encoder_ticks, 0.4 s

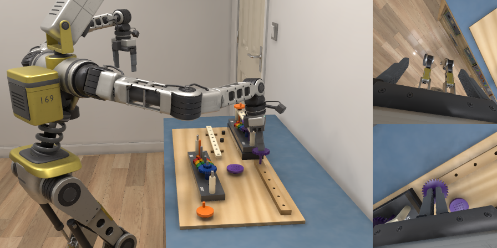R joints 68 75 -68 76 -104 84 59, 450 -553 93, 9 -15 -98, -85 -53 0, 6. L joints 113 35 -86 104 -67 101 -108, 387 116 290, 0 0 -100, 0 -100 0, 110. Torso joints 378. Base. Camera -598 -1260 610, 66 67 -33, 71 -70 -1
2822,2896,1277,2914,859,3009,2720,6,3339,2448,1065,3235,1288,3201,822,110,378,0,0,2048

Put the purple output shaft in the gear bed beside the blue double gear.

2882,2919,1313,2950,862,3107,2709,0,3339,2448,1065,3236,1288,3201,822,110,378,0,0,2048
